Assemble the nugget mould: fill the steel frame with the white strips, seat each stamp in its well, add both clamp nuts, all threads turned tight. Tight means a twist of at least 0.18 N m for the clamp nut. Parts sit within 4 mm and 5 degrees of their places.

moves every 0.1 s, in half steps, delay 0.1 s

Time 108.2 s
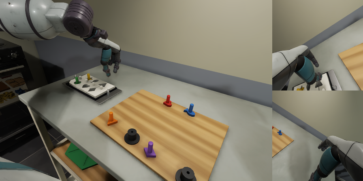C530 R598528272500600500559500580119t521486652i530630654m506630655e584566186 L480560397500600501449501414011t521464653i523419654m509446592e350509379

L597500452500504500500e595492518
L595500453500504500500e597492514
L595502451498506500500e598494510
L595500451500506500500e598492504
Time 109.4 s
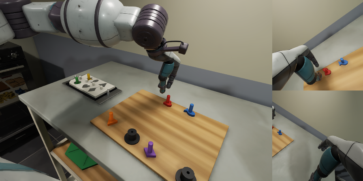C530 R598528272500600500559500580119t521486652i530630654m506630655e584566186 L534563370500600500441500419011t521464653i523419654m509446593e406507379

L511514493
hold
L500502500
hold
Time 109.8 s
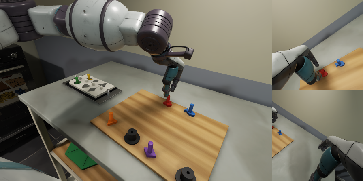C530 R598528272500600500559500580119t521486652i530630654m506630655e584566186 L535565369500600500441500419011t521464653i523419654m509446593e408508379

hold
L500504500
L500510500
L500516500e502504500
L498520502e502504500
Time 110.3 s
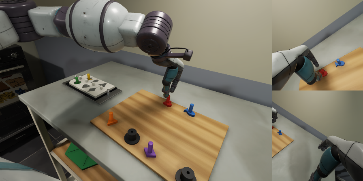C530 R598528272500600500559500580119t521486652i530630654m506630655e584566186 L535567369500600500441500419011t521464653i523419654m509446593e408509379

L498520500e498506502
L500520500e500512502
L500514500e498508502
L500510500
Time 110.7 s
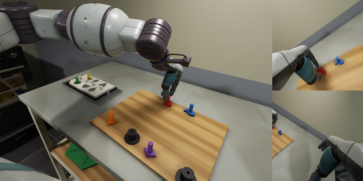C530 R598528272500600500559500580119t521486652i530630654m506630655e584566186 L535570369500600500441500419011t521464653i523419654m509446593e408511379

hold
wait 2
Lt500498500i500502500
Lt500497500i500504500
hold
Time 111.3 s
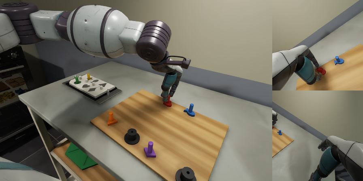C530 R598528272500600500559500580119t521486652i530630654m506630655e584566186 L535571369500600500441500419010t521464653i523420655m509446593e408511379

Lt500497500i500504500
Li500504500
Lt500497500i500504500
Li500504500
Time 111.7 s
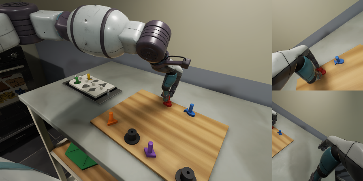C530 R598528272500600500559500580119t521486652i530630654m506630655e584566186 L535571369500600500441500419004t521460653i524425655m509446593e408511379

Lt500497500i500504500
Li500504500
Lt501500500i500501499
Lt501497499i501504498m500500498
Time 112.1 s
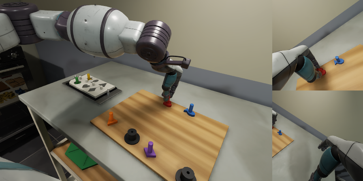C530 R598528272500600500559500580119t521486652i530630654m506630655e584566186 L535571369500600500441500419001t521459653i524428655m509446593e408511379

Lt501493498i501507497m500501496
hold
Lm500500496
Lm500500496
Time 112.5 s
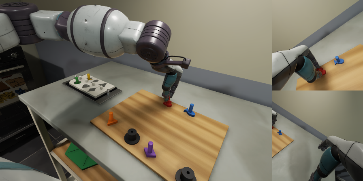C530 R598528272500600500559500580119t521486652i530630654m506630655e584566186 L535571369500600500441500419000t522458653i524429654m509447589e408511379

Lm500500496
Lm500500496
L500496500
L498486502m500500496
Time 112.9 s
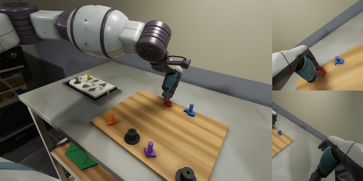C530 R598528272500600500559500580119t521486652i530630654m506630655e584566186 L535571369500600500441500419000t522458653i524429654m509446584e408511379

L485472505500496500500
L463462510500488500500
Re500500498 L436462518500478500500m500499498e455470504
L413470527500470502500e441472506
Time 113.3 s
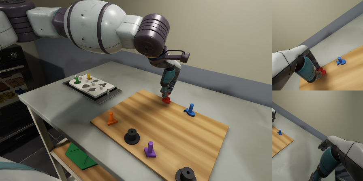C530 R598528272500600500559500581119t521486652i530630654m506630655e584566186 L530565370500600500445500416000t522458653i524429654m509446580e402507380

L398480532498464502500e427476507
L390488533498462502500m500499499e423484506
L388494535500462502500e423488504
L388500533500462504500e425492502
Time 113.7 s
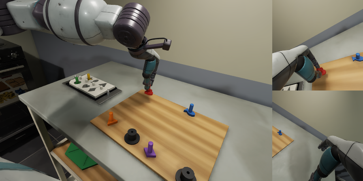C530 R598528272500600500559500581119t521486652i530630654m506630655e584566186 L509561377501600500468500405001t522458653i524429654m509445579e386504381

L388500533500462504500e424492500
L388502533500462504500e424496498
L388500535500462502500e424494494
L388502535500460504500e424500494
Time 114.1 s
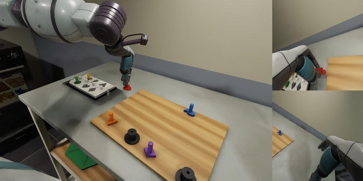C530 R598528272500600500559500581119t521486652i530630654m506630655e584566186 L487562383500600500494500400001t522458653i524429654m509445578e370503381

L388498533500460504500e427496491
L386502533500462504500e425478482
L388502535500462502500e424466476
L388504533498462502500e424478476
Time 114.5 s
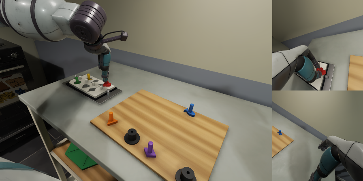C530 R598528272500600500559500581119t521486652i530630654m506630655e584566186 L464562390500600500521500402001t522458653i524429654m509445578e353500377

L398508530498464502500e434498481
L413512527500470504500e447496483
L440518518500478504500e463488486
L469522509e487482491
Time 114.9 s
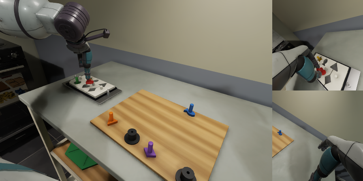C530 R598528272500600500559500581119t521486652i530630654m506630655e584566186 L444564396500600499543499410001t522458653i524429654m509445578e341499374

L492518503e498484496
L500512500
hold
hold
